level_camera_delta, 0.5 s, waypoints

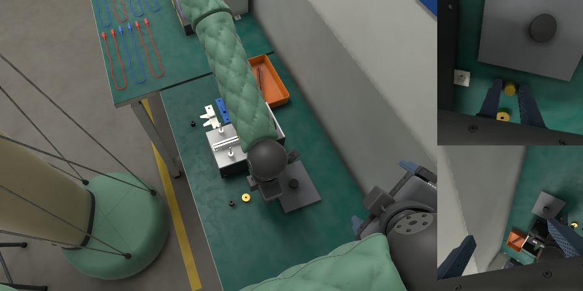R 223 507 160, 18 80 57, -58 56 -60, 110. L 48 822 283, 0 100 0, 33 0 -94, 26. Base. Camera 836, -8 88 46, 100 10 0

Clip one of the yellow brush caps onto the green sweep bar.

R500500500 L500497501500500499474 B500500500
